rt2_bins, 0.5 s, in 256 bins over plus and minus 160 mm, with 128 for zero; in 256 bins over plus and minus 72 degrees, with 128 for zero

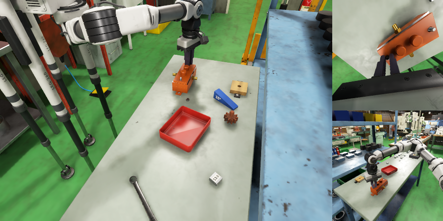R 690 89 68, -1 0 -100, -47 -88 1, 12. Base. Camera 820 -701 536, -21 69 -69, 96 26 -4

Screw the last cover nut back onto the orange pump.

0 128 126 138 128 128 130 199 128 128 128
